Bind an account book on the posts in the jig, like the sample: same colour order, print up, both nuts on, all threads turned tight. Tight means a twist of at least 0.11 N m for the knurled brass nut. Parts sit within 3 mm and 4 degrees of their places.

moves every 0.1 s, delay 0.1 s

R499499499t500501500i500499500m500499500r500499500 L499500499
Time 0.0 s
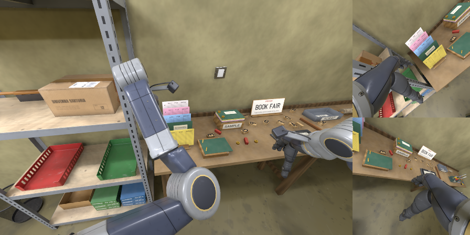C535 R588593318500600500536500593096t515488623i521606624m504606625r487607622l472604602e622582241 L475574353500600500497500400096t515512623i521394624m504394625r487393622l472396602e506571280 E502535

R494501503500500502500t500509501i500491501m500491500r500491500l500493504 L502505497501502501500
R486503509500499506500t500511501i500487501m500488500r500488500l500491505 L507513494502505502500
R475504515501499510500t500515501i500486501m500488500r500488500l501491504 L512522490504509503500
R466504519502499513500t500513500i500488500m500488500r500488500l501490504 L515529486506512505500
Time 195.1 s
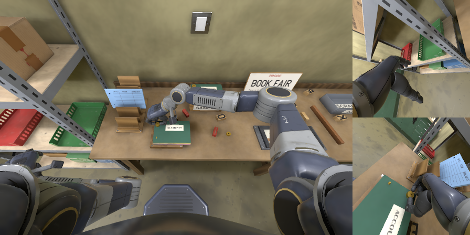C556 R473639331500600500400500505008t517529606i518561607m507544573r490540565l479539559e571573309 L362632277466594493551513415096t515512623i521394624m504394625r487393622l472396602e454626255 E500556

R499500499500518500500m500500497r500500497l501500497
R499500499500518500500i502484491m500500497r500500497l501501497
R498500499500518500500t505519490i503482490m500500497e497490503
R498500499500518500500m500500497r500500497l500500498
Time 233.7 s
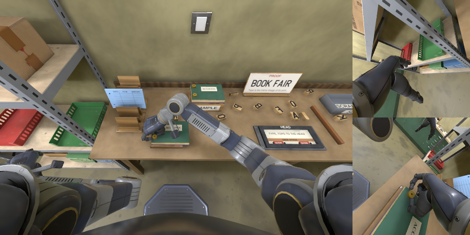C556 R472639314500600500401500483010t508530606i527565609m506545569r490542562l478540556e561611286 L362632277466594493551513415096t515512623i521394624m504394625r487393622l472396602e454626255 E500556

Rt505509498i496491497
Rt506509498i494491497
Rt506506499
Rt507506498i495494497
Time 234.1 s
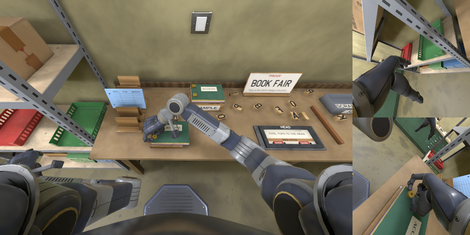C556 R472639314500600500401500483003t507534606i529559608m506545569r490542562l478540556e561611286 L362632277466594493551513415096t515512623i521394624m504394625r487393622l472396602e454626255 E500556

Rt508505497
Rt508505497i495494496
Rt508506496i494494495
Rt508506496
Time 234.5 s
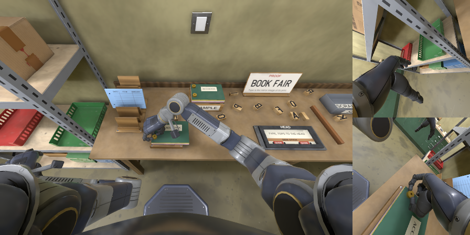C556 R472638314500600500401500483005t510533607i526561610m506545569r490542562l478540556e561611287 L362632277466594493551513415096t515512623i521394624m504394625r487393622l472396602e454626255 E500556

Rt507506496i495492496
Rt506506496
Rt505507496
Rt503498499i500501499
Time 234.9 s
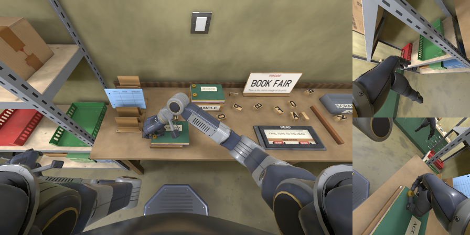C556 R472638314500600500401500483007t517532607i518563609m506545569r490542562l478540556e561611286 L362632277466594493551513415096t515512623i521394624m504394625r487393622l472396602e454626255 E500556

Rt502497499i500504499
Rt501497499
Rt496498500i504503500
Rt490500500i509499500
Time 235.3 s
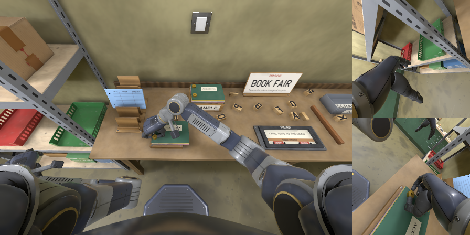C556 R472639314500600500401500483011t519529606i518566608m506545569r490542562l478540556e561611286 L362632277466594493551513415096t515512623i521394624m504394625r487393622l472396602e454626255 E500556

Rt487502500i512496500
Rt489504500i509495500
Rt495505500i503494499
Rt502508499i497492498
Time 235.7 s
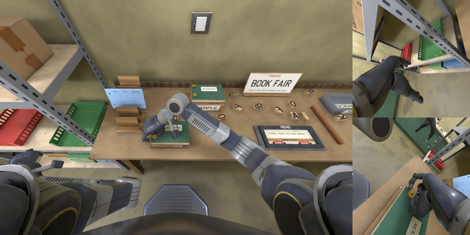C556 R472639314500600500401500483009t507530606i529563608m506545569r490542562l478540556e561611286 L362632277466594493551513415096t515512623i521394624m504394625r487393622l472396602e454626255 E500556

Rt506509498i494491497
Rt507507499
Rt507506498
Rt508506498i496494497
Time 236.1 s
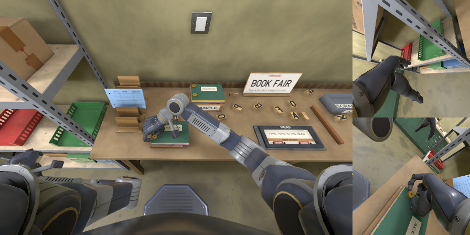C556 R472638314500600500401500483003t507534606i528560609m506545569r490542562l478540556e561611287 L362632277466594493551513415096t515512623i521394624m504394625r487393622l472396602e454626255 E500556

Rt508505497i495494496
Rt508506496i494494496
Rt508506496
Rt507506496i495492496
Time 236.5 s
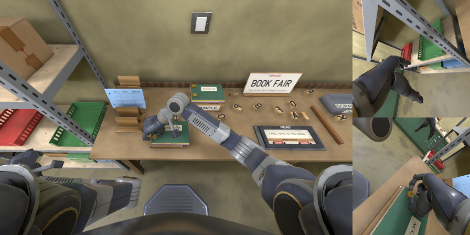C556 R472638314500600500401500483006t511533607i524562609m506545569r490542562l478540556e561611287 L362632277466594493551513415096t515512623i521394624m504394625r487393622l472396602e454626255 E500556

Rt507506496
Rt506507496i498492496
Rt503499499i499500499
Rt502498499i499503499
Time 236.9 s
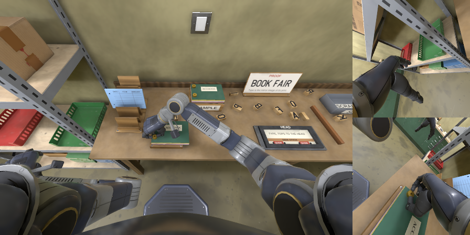C556 R472638314500600500401500483007t517532607i518563609m506545569r490542562l478540556e561611286 L362632277466594493551513415096t515512623i521394624m504394625r487393622l472396602e454626255 E500556

Rt501497499i499504499
Rt498498500i501503500
Rt493499500i507501500
Rt488501500i511498500
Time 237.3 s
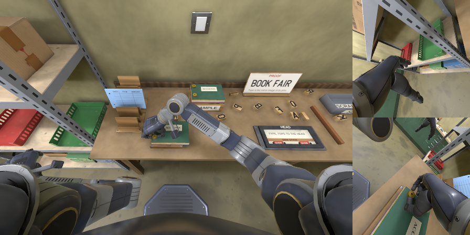C556 R472639314500600500401500483012t519529606i518566608m506545569r490542562l478540556e561611286 L362632277466594493551513415096t515512623i521394624m504394625r487393622l472396602e454626255 E500556

Rt487503500i511496500
Rt493504500i506494500
Rt500507499i500492499
Rt505509498i495491497
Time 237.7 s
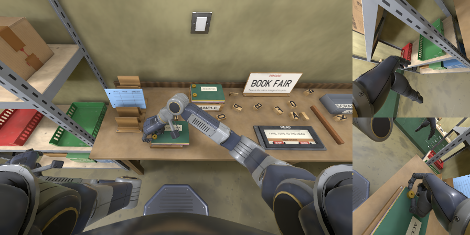C556 R472639314500600500401500483008t505531606i530563608m506545569r490542562l478540556e561611286 L362632277466594493551513415096t515512623i521394624m504394625r487393622l472396602e454626255 E500556

Rt506509498i495491497
Rt507506498i496494497
Ri495494497
Rt508505497
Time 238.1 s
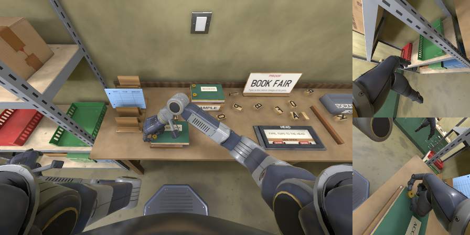C556 R472638314500600500401500483002t507535606i529559609m506545569r490542562l478540556e561611287 L362632277466594493551513415096t515512623i521394624m504394625r487393622l472396602e454626255 E500556

Rt508505497i494494496
Rt509505497
Ri495493496
Rt508506496i496492496
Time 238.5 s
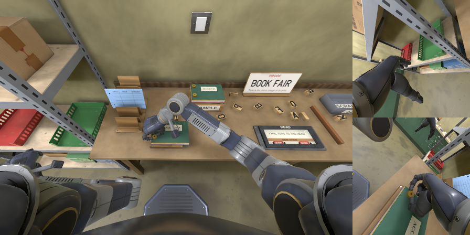C556 R472638314500600500401500483006t512533607i524563610m506545569r490542562l478540556e561611287 L362632277466594493551513415096t515512623i521394624m504394625r487393622l472396602e454626255 E500556

Ri497492496
Rt505507496
Rt502498499i498502499
Rt502497499i499504499
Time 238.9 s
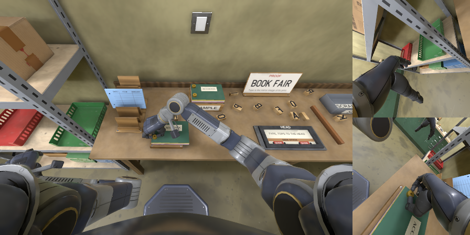C556 R472638314500600500401500483007t518532607i519563609m506545569r490542562l478540556e561611287 L362632277466594493551513415096t515512623i521394624m504394625r487393622l472396602e454626255 E500556

Rt500497499
Rt495498500i505502500
Rt489501500i510499500
Rt486503500i512496500
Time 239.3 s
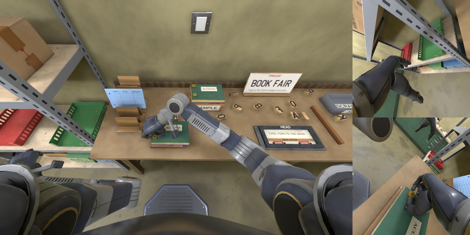C556 R472639314500600500401500483012t518528606i519567608m506545569r490542562l478540556e561611287 L362632277466594493551513415096t515512623i521394624m504394625r487393622l472396602e454626255 E500556

Rt490504500i508495500
Rt497505500i502494499
Rt504508499i497492498
Rt506509498i494491497
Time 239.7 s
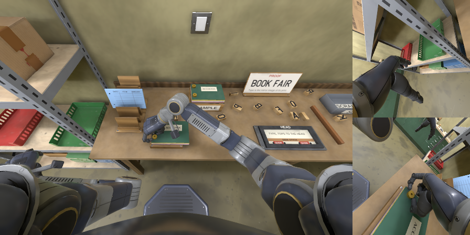C556 R472639314500600500401500483006t505532606i530562608m506545569r490542562l478540556e561611286 L362632277466594493551513415096t515512623i521394624m504394625r487393622l472396602e454626255 E500556

Rt506506498
Rt507506498
Rt508505497i496494496
Rt508505497i495494496
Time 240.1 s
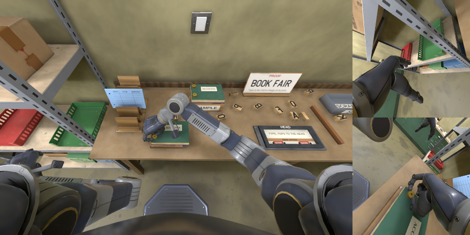C556 R472638314500600500401500483003t508534607i527560609m506545569r490542562l478540556e561611287 L362632277466594493551513415096t515512623i521394624m504394625r487393622l472396602e454626255 E500556

Rt508506496i494494496
Rt508506496
Rt508506496i496492496
Ri497492496
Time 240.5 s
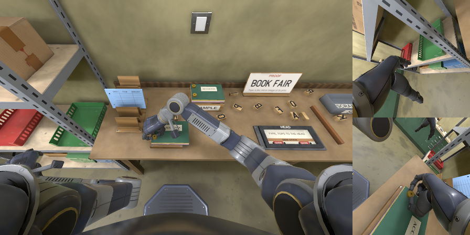C556 R472638314500600500401500483006t513533607i522563610m506545569r490542562l478540556e561611287 L362632277466594493551513415096t515512623i521394624m504394625r487393622l472396602e454626255 E500556

R500501498t505507496
Rt502499499i498500499
Rt502497499i499503499
Rt501497499i499504499
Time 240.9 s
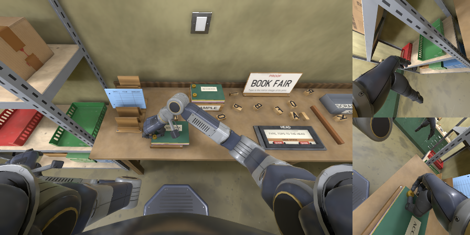C556 R472639314500600500401500483008t518531606i518563609m506545569r490542562l478540556e561611286 L362632277466594493551513415096t515512623i521394624m504394625r487393622l472396602e454626255 E500556

Rt498498500i503503500
Rt492500500i508501500
Rt487502500i512497500
Rt487503500i510496500
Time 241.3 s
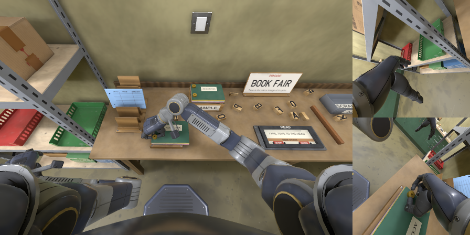C556 R472639314500600500401500483012t516529606i521567608m506545569r490542562l478540556e561611286 L362632277466594493551513415096t515512623i521394624m504394625r487393622l472396602e454626255 E500556

Rt494504500i505494500
Rt501507499i498492498
Rt506509498i495490497
Rt507507498i495492497
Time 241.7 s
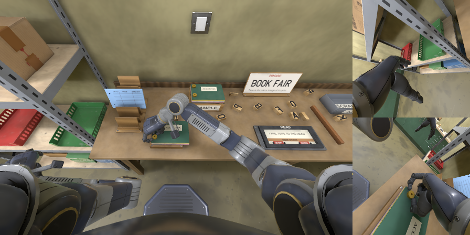C556 R472639314500600500401500483005t506533606i530560608m506545569r490542562l478540556e561611286 L362632277466594493551513415096t515512623i521394624m504394625r487393622l472396602e454626255 E500556

Ri496494498
Rt507505498i495494497
Rt508505497
Rt508505497i494494496
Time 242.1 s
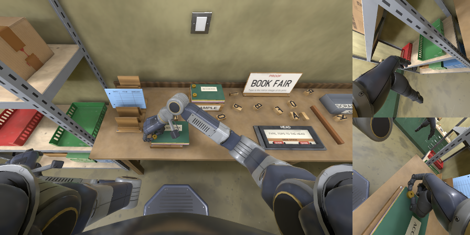C556 R472639314500600500401500483003t508534606i528559609m506545569r490542562l478540556e561611287 L362632277466594493551513415096t515512623i521394624m504394625r487393622l472396602e454626255 E500556

Rt509505496i494494496
Rt509506496i494493496
Rt508506496i496492496
Rt506507496
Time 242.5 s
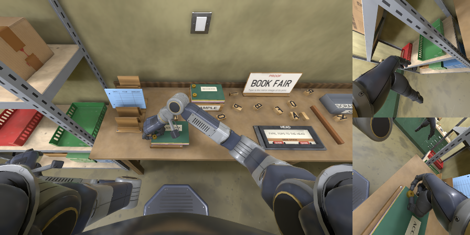C556 R472638314500600500401500483007t514533607i521563610m506545569r490542562l478540556e561611287 L362632277466594493551513415096t515512623i521394624m504394625r487393622l472396602e454626255 E500556

Rt502499499i498499499
Rt501498499i499502499
Rt501497499i499504499
Rt499498499i501504499
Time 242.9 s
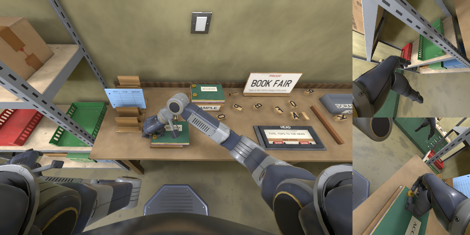C556 R472639314500600500401500483009t518531606i517564609m506545569r490542562l478540556e561611286 L362632277466594493551513415096t515512623i521394624m504394625r487393622l472396602e454626255 E500556

Rt494499500i506502500
Rt489501500i511498500
Rt487502500i512495500
Rt492504500i507494500
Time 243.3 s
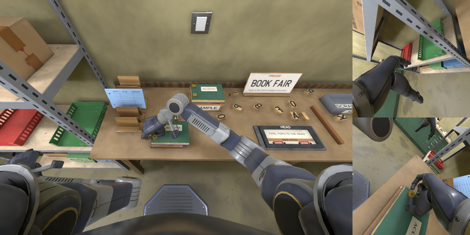C556 R472639314500600500401500483012t513529606i523567608m506545569r490542562l478540556e561611286 L362632277466594493551513415096t515512623i521394624m504394625r487393622l472396602e454626255 E500556

Rt499506499i501493499
Rt505509499i496491498
Rt506509498i494491497
Rt506506499i495494498
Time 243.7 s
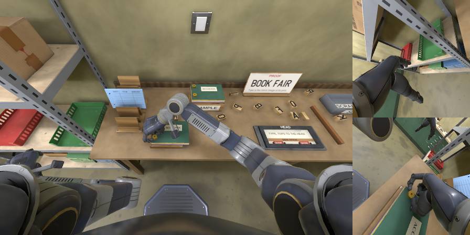C556 R472639314500600500401500483003t507534606i529559608m506545569r490542562l478540556e561611286 L362632277466594493551513415096t515512623i521394624m504394625r487393622l472396602e454626255 E500556

Rt506505498i495494497
Rt507505497i495494496
Rt508505497i495494496
Rt509505497i495494496
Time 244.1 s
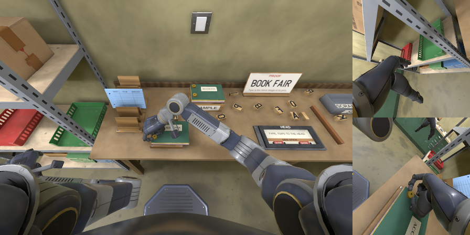C556 R472638314500600500401500483004t508534607i527560609m506545569r490542562l478540556e561611287 L362632277466594493551513415096t515512623i521394624m504394625r487393622l472396602e454626255 E500556

Rt509505496i495493495
Rt508506496i495492496
Rt508506496
Ri499491496
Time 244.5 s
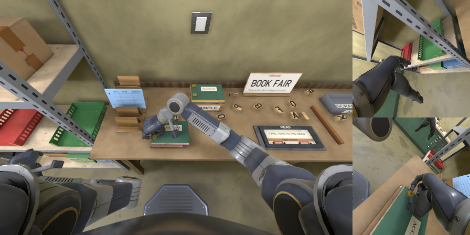C556 R472638314500600500401500483007t515532607i520563609m506545569r490542562l478540556e561611287 L362632277466594493551513415096t515512623i521394624m504394625r487393622l472396602e454626255 E500556

Rt502498499i500501499
Rt501497499i500504499
Rt500497499
Rt496498500i504503500
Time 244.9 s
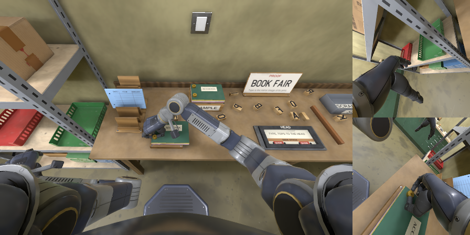C556 R472639314500600500401500483010t519530606i518564608m506545569r490542562l478540556e561611286 L362632277466594493551513415096t515512623i521394624m504394625r487393622l472396602e454626255 E500556

Rt490500500i508500500
Rt487502500i512496500
Rt489504500i509495500
Rt496505500i504494500
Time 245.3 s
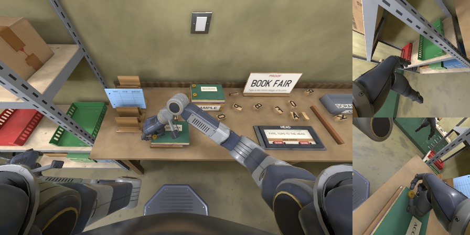C556 R472639314500600500401500483011t510529606i526566608m506545569r490542562l478540556e561611286 L362632277466594493551513415096t515512623i521394624m504394625r487393622l472396602e454626255 E500556

Rt502508499i497492498
Rt506509498i495490497
Rt506507498i495493497
Rt507506498
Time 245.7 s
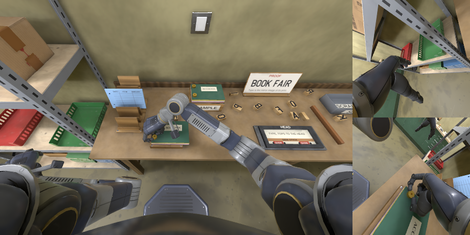C556 R472639314500600500401500483003t507534606i528559608m506545569r490542562l478540556e561611286 L362632277466594493551513415096t515512623i521394624m504394625r487393622l472396602e454626255 E500556

Rt507505498i495494497
Rt508505497i495494496
Rt508505497i494494496
Rt509505496i494494496
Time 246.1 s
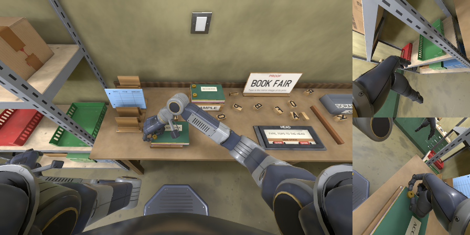C556 R472638314500600500401500483004t509534607i526560609m506545569r490542562l478540556e561611287 L362632277466594493551513415096t515512623i521394624m504394625r487393622l472396602e454626255 E500556

Rt509506496i495493496
Rt508506496i497492496
hold
Rt503499499i499500499
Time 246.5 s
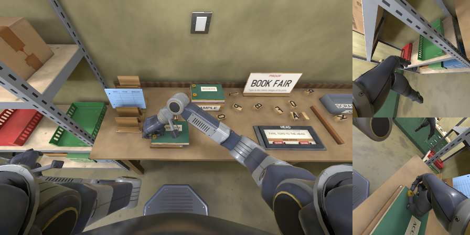C556 R472639314500600500401500483007t516532607i519563609m506545569r490542562l478540556e561611286 L362632277466594493551513415096t515512623i521394624m504394625r487393622l472396602e454626255 E500556

Rt502498499i499503499
Rt501497499i499504499
Rt498497500i501503500
Rt493499500i507501500
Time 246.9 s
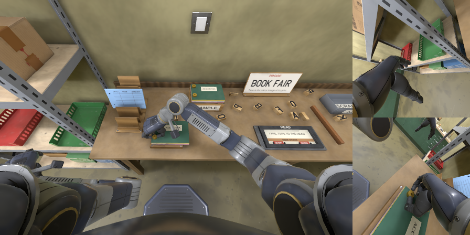C556 R472639314500600500401500483010t519530606i518565608m506545569r490542562l478540556e561611286 L362632277466594493551513415096t515512623i521394624m504394625r487393622l472396602e454626255 E500556

Rt488501500i511497500
Rt487503500i511495500
Rt493504500i506494500
Rt500507499i500493499
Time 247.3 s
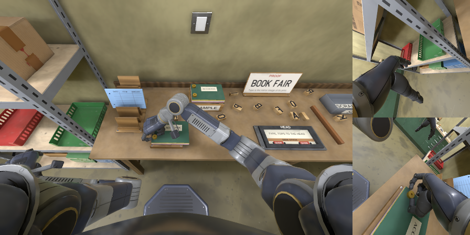C556 R472639314500600500401500483010t508530606i528564608m506545569r490542562l478540556e561611286 L362632277466594493551513415096t515512623i521394624m504394625r487393622l472396602e454626255 E500556

R501500499t505509498i495491497
Rt506509498i495491497
Rt506506498i495494497
Rt507505498
